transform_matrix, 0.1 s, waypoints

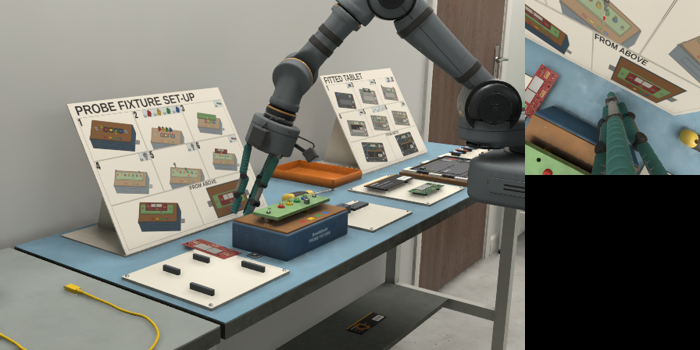R 529 410 35, 25 23 -94, 92 -35 17, 22. Base. Camera -336 1474 429, 59 -77 -23, -79 -61 1
matrix: 0.289 0.923 0.255 0.529 0.909 -0.348 0.228 0.410 0.299 0.166 -0.940 0.035; gripper: 0.022
base: 0.000 0.000 0.000

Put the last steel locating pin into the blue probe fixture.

matrix: 0.284 0.923 0.259 0.529 0.913 -0.343 0.223 0.411 0.295 0.173 -0.940 0.035; gripper: 0.012
